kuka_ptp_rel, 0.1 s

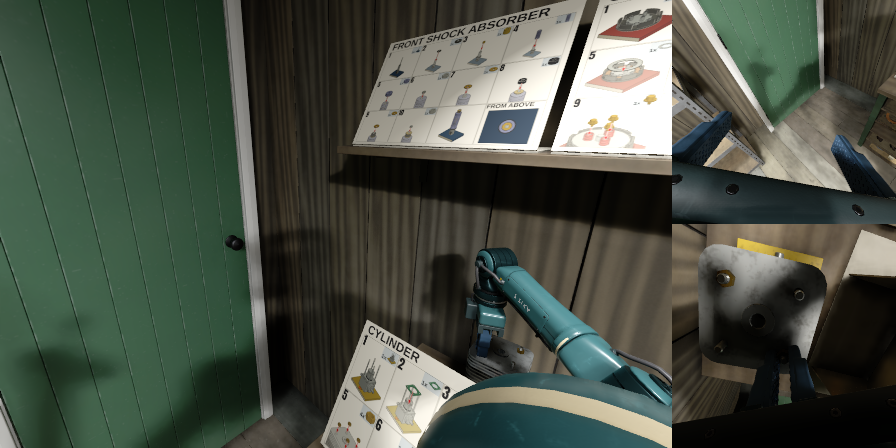R joints -31 62 58 74 -121 104 118, 202 -714 229, 0 0 -100, -37 93 0, 12. L joints 29 61 13 131 -92 83 -21, 418 265 499, 68 -51 -53, -73 -55 -41, 110. Torso joints 479. Base. Head -50 17. Camera 90 -71 693, 62 -73 -29, -76 -64 0

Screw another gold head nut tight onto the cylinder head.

R: PTP_REL {A1 0.25, A2 -0.13, A3 0.05, A4 0.03, A5 -0.20, A6 0.10, A7 2.26}
R: GRIP(0.0)
